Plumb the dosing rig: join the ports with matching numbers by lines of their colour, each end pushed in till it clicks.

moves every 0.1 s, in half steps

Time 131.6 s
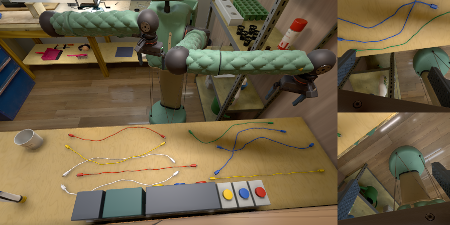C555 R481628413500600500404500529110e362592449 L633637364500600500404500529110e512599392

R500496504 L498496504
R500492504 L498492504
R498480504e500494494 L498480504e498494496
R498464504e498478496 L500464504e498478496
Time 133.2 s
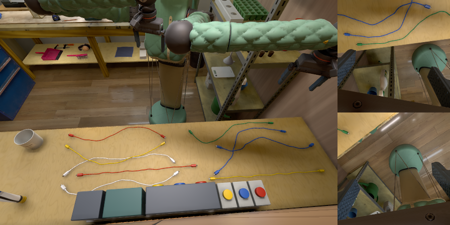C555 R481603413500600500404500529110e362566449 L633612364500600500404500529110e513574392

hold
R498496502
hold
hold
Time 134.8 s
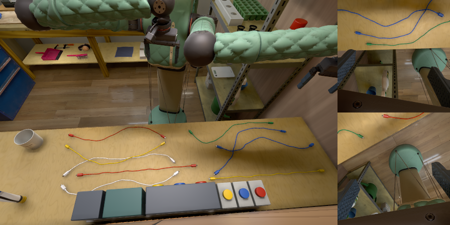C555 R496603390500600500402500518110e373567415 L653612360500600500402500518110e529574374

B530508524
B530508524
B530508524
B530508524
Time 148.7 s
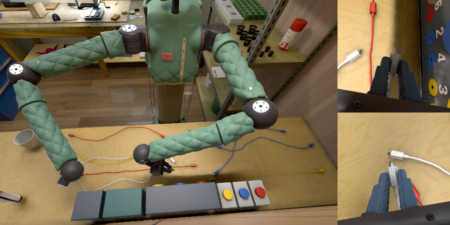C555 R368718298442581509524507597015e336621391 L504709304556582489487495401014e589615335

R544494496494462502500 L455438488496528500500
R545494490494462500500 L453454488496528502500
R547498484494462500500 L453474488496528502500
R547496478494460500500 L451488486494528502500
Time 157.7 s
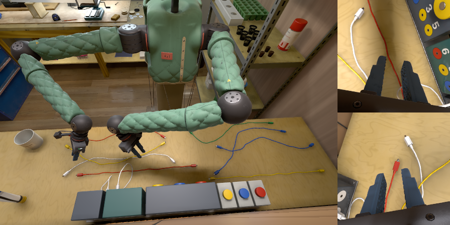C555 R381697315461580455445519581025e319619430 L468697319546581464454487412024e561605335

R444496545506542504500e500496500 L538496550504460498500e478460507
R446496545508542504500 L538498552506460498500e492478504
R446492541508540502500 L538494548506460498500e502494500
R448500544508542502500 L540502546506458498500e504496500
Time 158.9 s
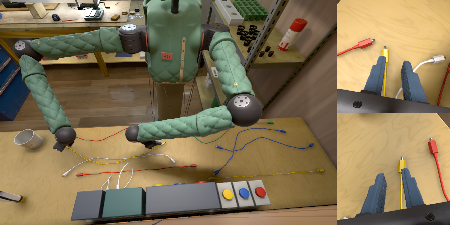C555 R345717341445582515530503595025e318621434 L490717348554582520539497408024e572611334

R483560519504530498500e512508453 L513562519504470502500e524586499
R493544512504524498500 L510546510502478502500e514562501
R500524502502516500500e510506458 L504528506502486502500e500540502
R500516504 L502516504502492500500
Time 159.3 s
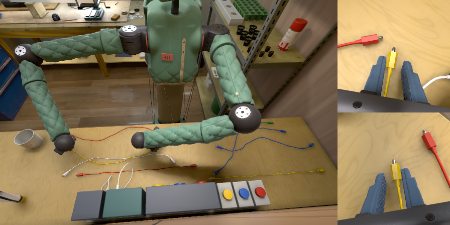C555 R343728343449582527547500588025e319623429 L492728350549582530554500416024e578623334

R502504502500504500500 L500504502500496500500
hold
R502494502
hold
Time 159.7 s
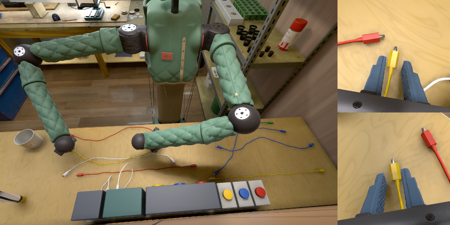C555 R343729343450582528549500587025e320622427 L492729350548582531555500417024e577624334

hold
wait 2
R502494502
hold
hold
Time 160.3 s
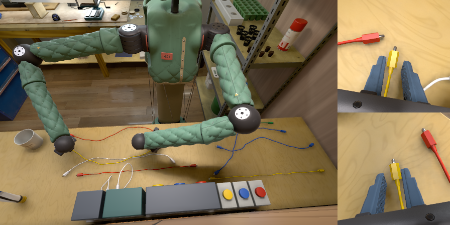C555 R343729343450582528548500588025e320622427 L492729350548582531555500417024e578624334

hold
R498506506 L506506506
R496518510 L510514508500500502500
R493524512 L512522511
R494520510 L512522509
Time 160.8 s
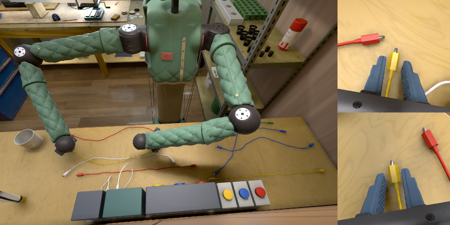C555 R342732344450582528548500588025e320623427 L493732351548582532555500417024e579626334

R496516506 L510516506
R498508504 L506508504
hold
L502500504
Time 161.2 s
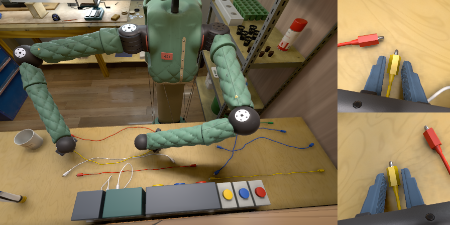C555 R341735345450582528548500588025e320623427 L494735352548582532555500417024e579627334

R500498502498500500475 L502498504500500500475
hold
R500498502500500500500
R500498502
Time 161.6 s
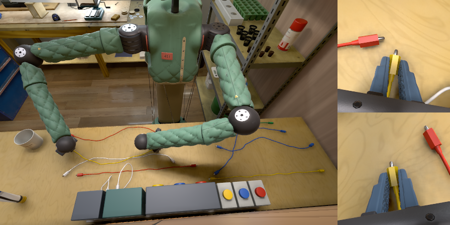C555 R341735345450582528548500588015e320623427 L494735352548582532555500417015e579627334

hold
hold
R502488502500498500500 L502488500
R506476500500496500500 L502476498498504500500
R516458497500488500500 L500456494498512500500
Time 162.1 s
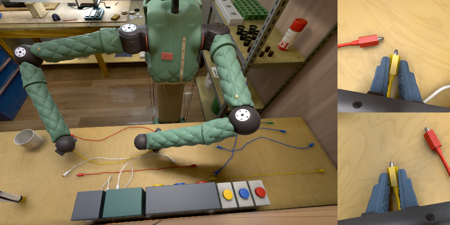C555 R341733345450582527547500588015e319623428 L494733351548582531554500416014e579626334

R528442493502480500500 L500444492496520498500
R549426484502470500500 L499434484494528498500
R565416475502466500500 L497436476494532498500
R574414469502464500500 L496452468494534496500
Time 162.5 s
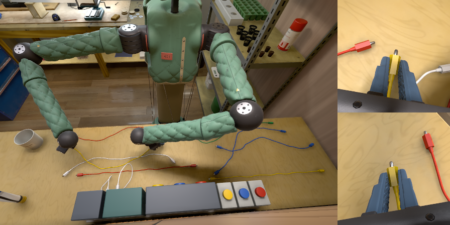C555 R349720341445582518530499595015e319621430 L494721348553582519539496408014e576616334

R580412466504462498500e508482462 L496470466494536496500
R582414466504462500500 L496486464492536498500
R584416464502462500500 L496494462492538500500
R584436466502462500500 L496498464492538500500
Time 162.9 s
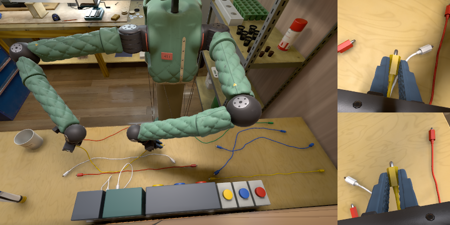C555 R363705335443582506507497600015e320618424 L492717341558582504517492402014e571609334

R588452466504460500500 L494498464492538500500
R588474466504460500500 L494498464490538502500
R590488464502458500500e529488427 L494496462490540502500
R588496464502460500500 L496496462492540502500
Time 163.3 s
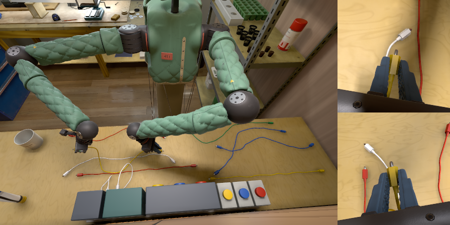C555 R383697326443582490475494597015e324616413 L491718332555581480486485402014e567604334

R588496464502460500500 L494496464492538502500
R586498464502460502500 L496498464492538504500
R586496464502458502500 L496496462492540504500
R586496466502458502500e535488436 L496496462492540504500
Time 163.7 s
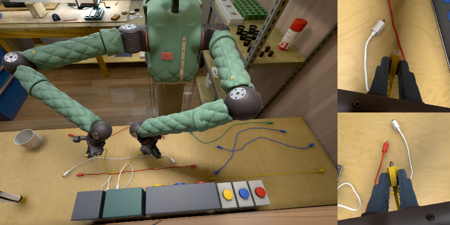C555 R400697317447581475448492585015e330614400 L489718323545580462460480410014e567599335

R588496466502460500500 L496498464494538504500
R588496462502458502500 L496496464494538506500
R588498462502458502500 L496496462494540506500e514484503
R586498464502458502500 L498498462494540506500
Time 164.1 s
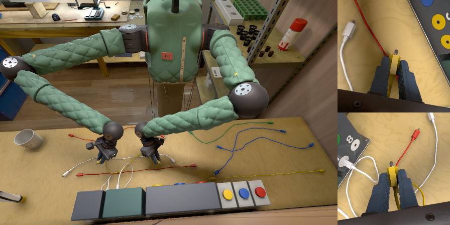C555 R418697309455581463426490566015e338612388 L488718315531580448438475425014e570595336

R584496464502458502500 L500498462494540506500
R582496464502458502500e538494450 L502496462494538508500
R582500464502458502500e540494450 L502496464494540508500
R580512460500460502500e540498450 L502496464496538508500
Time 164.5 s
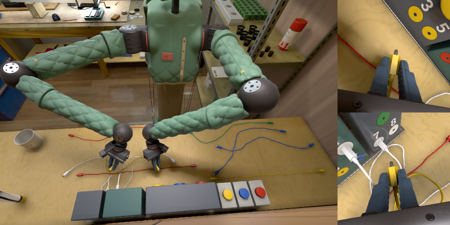C555 R434697302467581452410487542015e345611378 L487718307511578439421469446014e577591336

R578526458500460502500e545504448 L502496464496538506500
R568550457500460502500 L500498464496538508500
R560570459500460502500 L496500464496538508500e556526501
R544576468500462502500 L494504464498536508500e566552499
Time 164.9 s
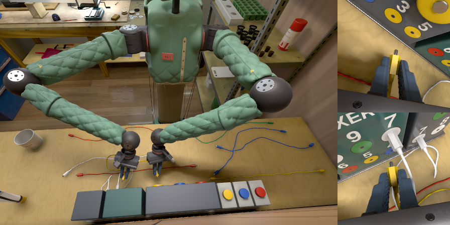C555 R448707292480581445402486515015e353613369 L487718299491576436412464470014e587591337

R531574475500464502500 L490510461498534508500e570568499
R519562487500472502500 L490516465500530506500e560578499
R512546493500480500500 L491518470500524506500e548578500
R508528496500490500500 L495516480498516504500e534564502
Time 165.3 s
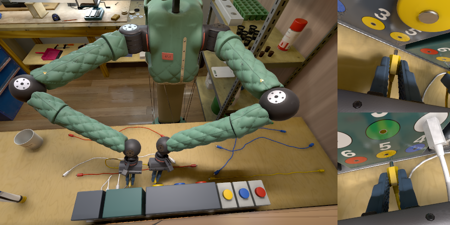C555 R453719288489581442401484496015e356617366 L485720292476576439409461487014e600604337

R506518500 L499514488498510502500e520552501
R504504502 L498504494
L500496498
R502500504
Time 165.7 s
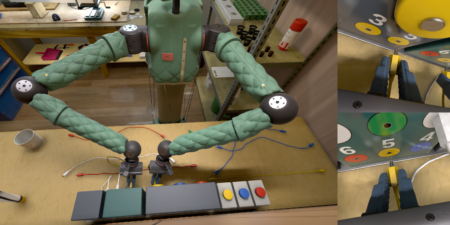C555 R454723287491581442401484493015e356619365 L484723289471575440409460494014e603610338

R502498502
R502498500500498500500 L502498500500500502500
R504498494 L502498496502502502500
R505498488500498500500 L502498492
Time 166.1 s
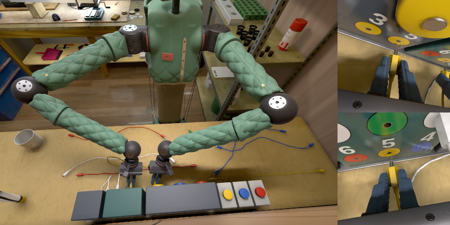C555 R454723287492581442401485492015e356619365 L484723289470575441409459494014e604610338

R503498486 L502496490502502500500
R503498488 L502496492
R502498492 L500496492
R502496492 L502496490
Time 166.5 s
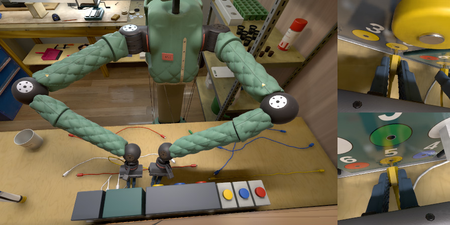C555 R454724284492581442402485492015e357619364 L484723286470575442409459494014e603609338

R503496488 L503496488
R503496484 L505496486
R503498482 L505498484498500500500
R503498482498498500500 L505496480
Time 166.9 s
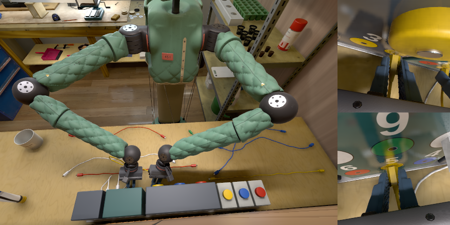C555 R454723281492581442402485492015e359619363 L484723284470576442409459494014e603609338

R503498480496498500500 L505496480494498500500
R503498476 L503496480
R503498474 L503496480
R503498476
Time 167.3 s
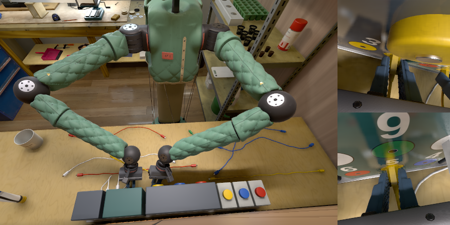C555 R454723281492581442402485491015e359619363 L484723283470575442409459495014e602610338

R503498482 L503496486496498502500
R503498488496500500500 L502496492
R502498494498500500500 L502496498498500502500e492502498
R502498500 L502496504500500500500
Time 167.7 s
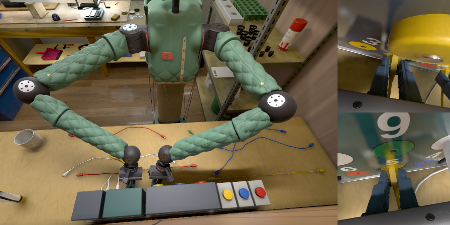C555 R454723281492581442402484491015e359619363 L484723283469575442409459495014e603610338

R502498502 L502496506
R502498504 L502496508
R504498504500500500500
L504496508
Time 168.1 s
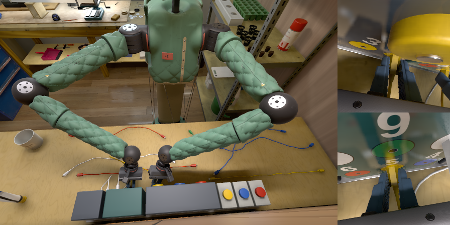C555 R454724281492581442402484491015e358619363 L484723283470575441409459494014e603609338

hold
hold
R502498504500500500510 L502496508500500500510
hold
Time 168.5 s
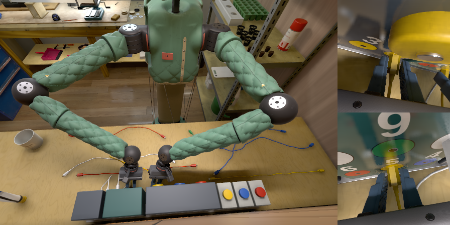C555 R454724281492581442402484492025e358619363 L484723284470575441409459495024e603609338

hold
hold
R502492504 L504494506
R502484506 L507486512
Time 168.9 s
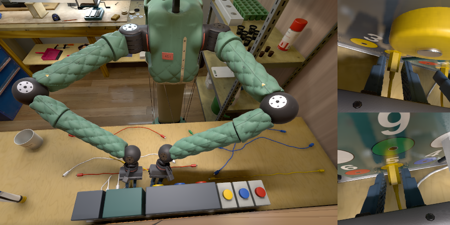C555 R454723282492581442402484492025e358619363 L484723284470575441409459495024e603609338

R501468512 L515474523500498500500
R503448520 L522462535500492498500
R501434524500502500500 L530460539500484496500
R497428526500508500500 L532466538502476494500
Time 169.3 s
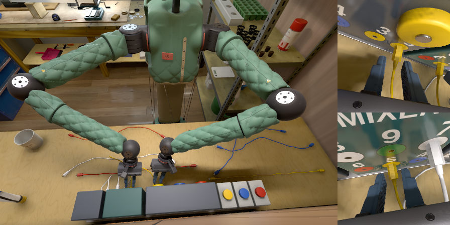C555 R454714284492581442402484492025e355615366 L488717290474575440409460490024e607604339

R485430525500516498500e492470508 L537480532502472492500e488486499
R471428525500526498500 L541490528502468490500e484488497
R455436524500534498500 L545496524502464490500e480500495
R439452521500538496500 L547498524502462490500e484502495
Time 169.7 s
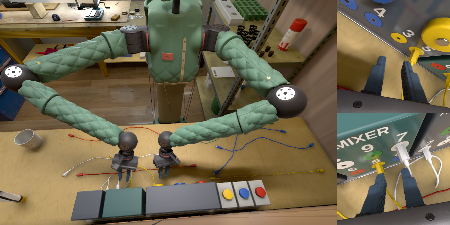C555 R448701289484581444401486508025e351609371 L496714295492578437411466469024e606601339

R429468519500540496500 L549498524504462490500
R421486518500542496500 L551500528506460490500
R421492514498542498500 L549498528506460492500
R419496514498542498500 L553500529506460490500
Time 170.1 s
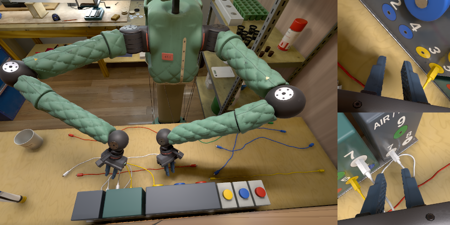C555 R432697292471582450407489536025e344609378 L506714300514580441422472444024e604601339

R423496514498540498500e485506519 L551500526506462490500
R421498516498542496500e481502523 L551498526506460492500
R419496516496542496500e483506523 L553498529508460492500
R419498518496542498500 L553498529508460492500
